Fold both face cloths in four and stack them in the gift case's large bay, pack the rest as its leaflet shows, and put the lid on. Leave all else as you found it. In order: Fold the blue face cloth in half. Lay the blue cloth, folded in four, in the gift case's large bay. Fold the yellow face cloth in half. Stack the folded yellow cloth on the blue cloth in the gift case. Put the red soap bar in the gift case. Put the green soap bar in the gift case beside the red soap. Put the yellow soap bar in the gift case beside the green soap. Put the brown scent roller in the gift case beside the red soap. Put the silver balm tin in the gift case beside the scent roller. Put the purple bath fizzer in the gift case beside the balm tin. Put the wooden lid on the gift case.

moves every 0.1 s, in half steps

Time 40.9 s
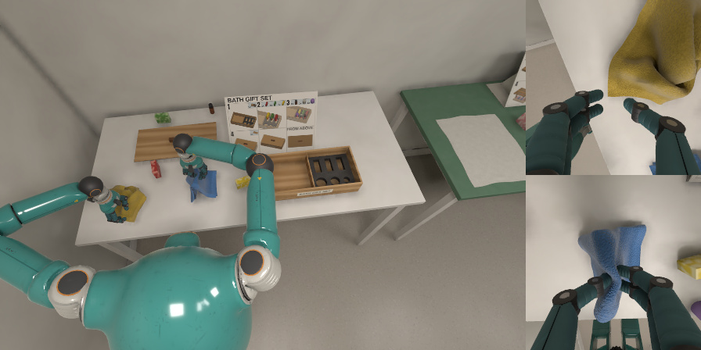C560 R429744392499600501599500513003t500490644i512511646m488511646e499683364 L353753352500600500517500599028t500523645i512478646m488478646e306671300

R554410503
R564416504
R574428505
R582438506
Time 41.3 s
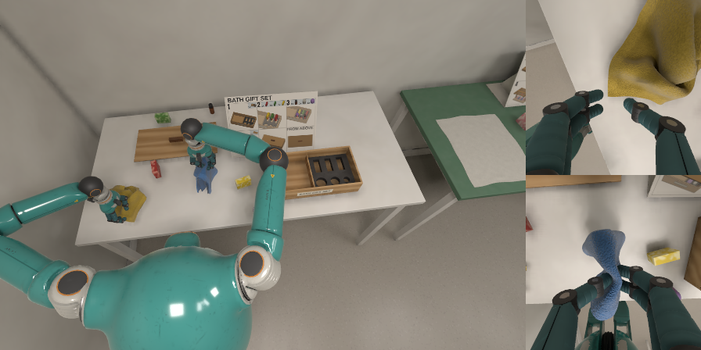C560 R443726393499600501599501513003t500490644i512511646m488511646e511674362 L353753352500600500517500599028t500523645i512478646m488478646e306671300

R590454505
R598466506
R604482507498502498500
R606494507
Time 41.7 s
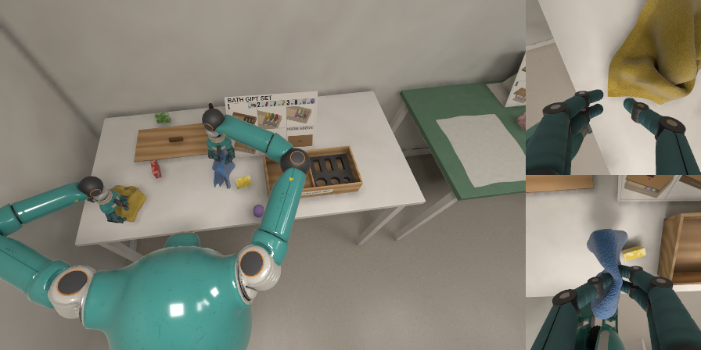C560 R463719394500600500599500512003t500490644i512511646m488511646e528670357 L353753352500600500517500599028t500523645i512478646m488478646e306671300

R600504508
R590508507
R572510505
R552508504
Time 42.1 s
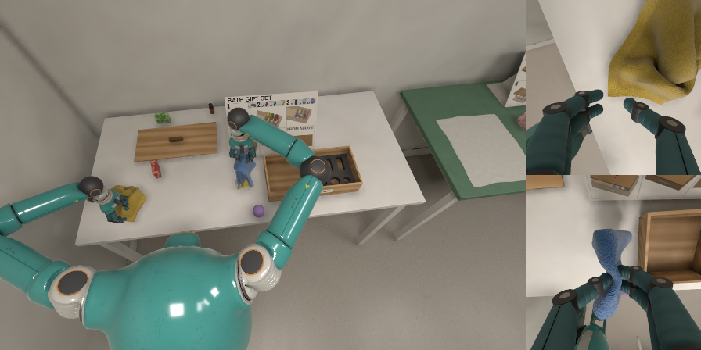C560 R482720395500600500599500512003t500490644i512511646m488511646e541670350 L353753352500600500517500599028t500523645i512478646m488478646e306671300

R530504504
R514502502
hold
hold
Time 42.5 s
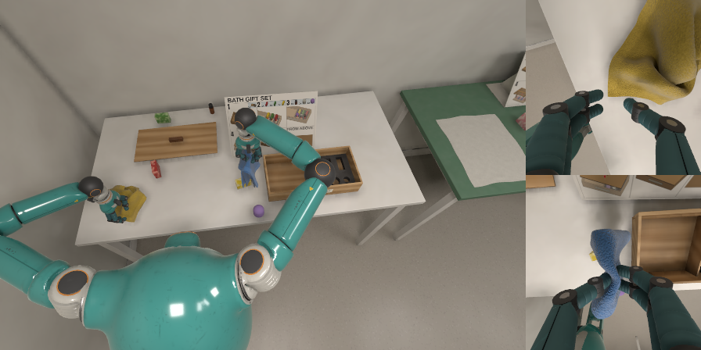C560 R486720395500600500599500512003t500490644i512511646m488511646e543671348 L353753352500600500517500599028t500523645i512478646m488478646e306671300

hold
hold
R512510503
R525520507
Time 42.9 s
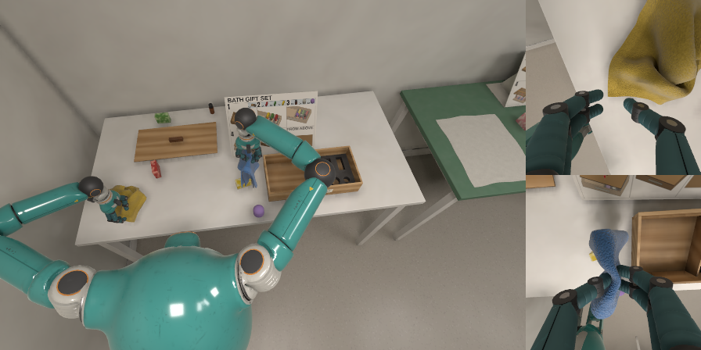C560 R487721396500600500599500512003t500490644i512511646m488511646e544671348 L353753352500600500517500599028t500523645i512478646m488478646e306671300

R547534514
R562546520
R572556521
R574560521502498500500
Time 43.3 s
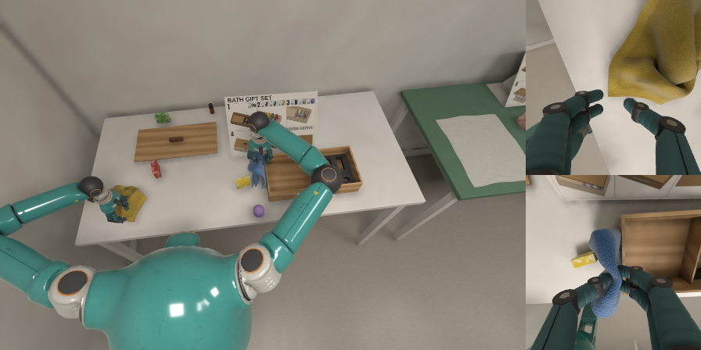C560 R497729399500600500599500512003t500490644i512511646m488511646e549675344 L353753352500600500517500599028t500523645i512478646m488478646e306671300

R569562516
R565564512
R561566509
R557566509e516516486
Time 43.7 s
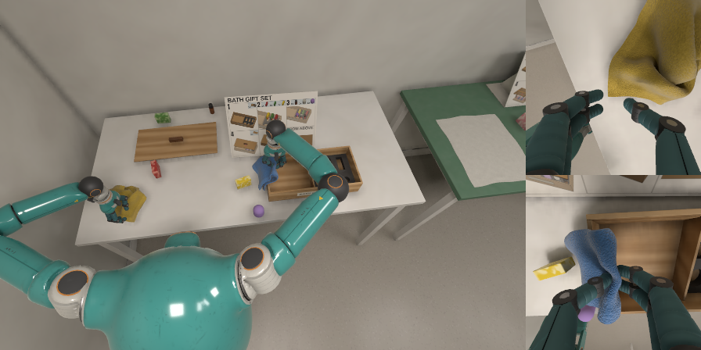C560 R513744402500600500599500513003t500490644i512511646m488511646e555680340 L353753352500600500517500599028t500523645i512478646m488478646e306671300

R556562507
R552558504
R550552502
R546544500
